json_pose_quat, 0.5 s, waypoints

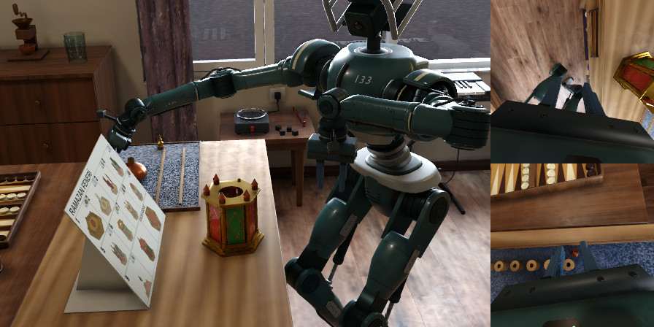R 636 -592 58, 59 -24 -77, -37 -93 1, 30. L 338 192 197, 0 0 -100, 60 -80 0, 40. Base. Camera 1232 1194 880, -49 -76 -42, -83 56 -3
{"right": {"position": [0.636, -0.592, 0.058], "rotation": [0.066, 0.925, -0.175, 0.332], "gripper": 0.030}, "left": {"position": [0.338, 0.192, 0.197], "rotation": [0.000, -0.949, -0.316, 0.000], "gripper": 0.040}, "base": [0.000, 0.000, 0.000]}

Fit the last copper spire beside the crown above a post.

{"right": {"position": [0.637, -0.592, 0.033], "gripper": 0.025}, "left": {"rotation": [-0.001, -0.949, -0.315, 0.000]}, "base": [0.000, 0.001, 0.000]}
